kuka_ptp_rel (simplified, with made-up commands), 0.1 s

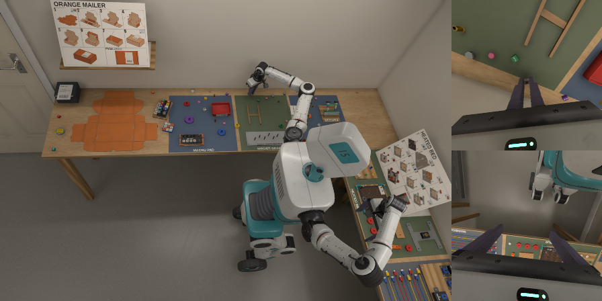R joints -11 136 45 120 -38 86 -128, 303 -217 1064, 0 0 -100, 0 100 0, 128. L joints 100 62 88 79 -94 -76 -18, -60 761 836, -7 12 -99, -84 -54 0, 14. Torso joints 274. Base. Camera -496 -582 2394, 13 50 -86, 99 -8 10

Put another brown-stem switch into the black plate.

L: PTP_REL {A1 0.13, A2 -2.38, A3 -0.15, A4 5.75, A5 0.64, A6 0.12, A7 -3.46}
L: GRIP(0.3)
